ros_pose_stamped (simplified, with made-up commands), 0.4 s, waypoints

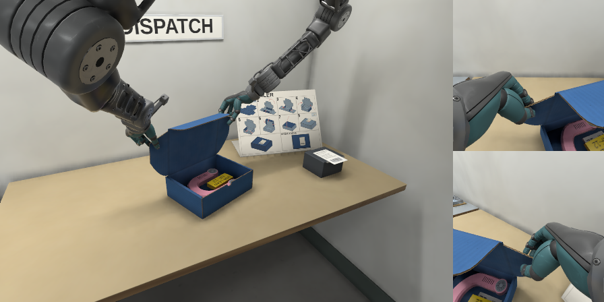R 350 -189 219, 11 49 -87, 99 -16 3, 21, tips 15 30 123, 24 65 125, 6 66 124, -10 40 64. L 401 134 223, -5 -48 -87, -99 13 -2, 0, tips 15 -39 124, 24 -50 126, 7 -52 124, -10 -43 56. Base. Camera -234 652 577, 51 -74 -43, -82 -57 0
right_pose: {position: {x: 0.3504, y: -0.1887, z: 0.2193}, orientation: {x: -0.732, y: -0.631, z: -0.206, w: 0.154}}
right_gripper: {position: 0.0211}
right_thumb: {thumb_x: 0.0152, thumb_y: 0.0297, thumb_z: 0.1231}
right_index: {index_x: 0.0235, index_y: 0.0654, index_z: 0.1250}
right_middle: {middle_x: 0.0062, middle_y: 0.0662, middle_z: 0.1245}
right_ring: {ring_x: -0.0099, ring_y: 0.0401, ring_z: 0.0644}
left_pose: {position: {x: 0.4015, y: 0.1343, z: 0.2228}, orientation: {x: 0.635, y: -0.731, z: 0.171, w: 0.183}}
left_gripper: {position: 0.0000}
left_thumb: {thumb_x: 0.0155, thumb_y: -0.0390, thumb_z: 0.1236}
left_index: {index_x: 0.0240, index_y: -0.0500, index_z: 0.1256}
left_middle: {middle_x: 0.0070, middle_y: -0.0519, middle_z: 0.1241}
left_ring: {ring_x: -0.0101, ring_y: -0.0430, ring_z: 0.0557}
base: {forward: 0.0000, left: 0.0000, turn_left: 0.000}

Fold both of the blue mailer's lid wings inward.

right_pose: {position: {x: 0.3500, y: -0.1899, z: 0.2193}, orientation: {x: -0.731, y: -0.632, z: -0.206, w: 0.155}}
right_gripper: {position: 0.0189}
right_thumb: {thumb_x: 0.0146, thumb_y: 0.0298, thumb_z: 0.1239}
right_index: {index_x: 0.0240, index_y: 0.0626, index_z: 0.1254}
right_middle: {middle_x: 0.0062, middle_y: 0.0631, middle_z: 0.1251}
right_ring: {ring_x: -0.0097, ring_y: 0.0392, ring_z: 0.0658}
left_pose: {position: {x: 0.4014, y: 0.1339, z: 0.2225}, orientation: {x: 0.640, y: -0.726, z: 0.168, w: 0.185}}
left_thumb: {thumb_x: 0.0241, thumb_y: -0.0746, thumb_z: 0.1036}
left_index: {index_x: 0.0186, index_y: -0.0328, index_z: 0.1178}
left_middle: {middle_x: 0.0044, middle_y: -0.0372, middle_z: 0.1153}
left_ring: {ring_x: -0.0101, ring_y: -0.0431, ring_z: 0.0557}
base: {forward: 0.0000, left: 0.0001, turn_left: 0.000}
